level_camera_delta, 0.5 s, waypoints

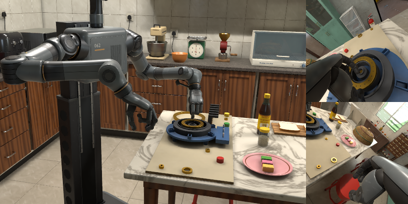R -34 417 1061, 0 100 0, 100 0 8, 30, tips 17 23 123, 26 70 125, 6 70 124, -13 40 66. L 223 566 1614, -2 100 1, -13 -1 99, 24, tips 16 -20 116, 26 -77 120, 6 -45 88, -13 -40 67. Base. Camera 681, 1 29 96, 100 -2 0

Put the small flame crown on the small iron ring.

R501500500500499500501t500500501i500500500m500500500r500500500 L500500500499500501572t501532507i503470504m500438536r500499499 B500500500
